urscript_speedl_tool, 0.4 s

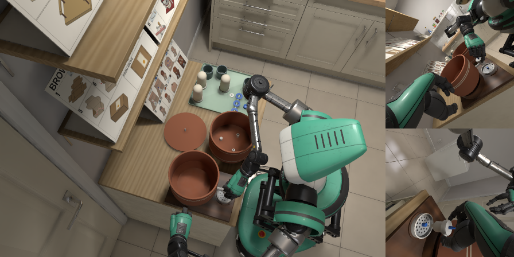R 147 1424 395, -48 87 14, -25 1 -97, 25, tips 15 18 125, 15 74 125, 6 43 66, -10 40 59, -22 40 54. L -40 1310 238, -11 95 29, -24 26 -94, 24, tips 15 -27 124, 24 -66 126, 7 -66 125, -10 -41 66, -22 -39 60. Base. Camera 1556, 0 90 43, 100 0 0

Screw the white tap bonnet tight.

speedl(in_tool([0.003, -0.003, 0.002, -0.79, 0.02, -1.37]), a=5) # right
rq_move(199) # right
set_thumb([0.000, 0.017, 0.000]) # right
set_index([0.000, -0.010, 0.000]) # right
set_middle([0.000, -0.001, 0.011]) # right
set_ring([0.000, 0.000, 0.010]) # right
set_little([-0.001, 0.000, 0.009]) # right
speedl(in_tool([0.000, 0.000, 0.000, 0.00, 0.00, 0.00]), a=5) # left
rq_move(190) # left
set_thumb([0.000, 0.000, 0.000]) # left
set_index([0.000, 0.000, 0.000]) # left
set_middle([0.000, 0.000, 0.000]) # left
set_ring([0.000, 0.000, 0.000]) # left
set_little([0.000, 0.000, 0.000]) # left
set_base([0.000, 0.000, 0.000])
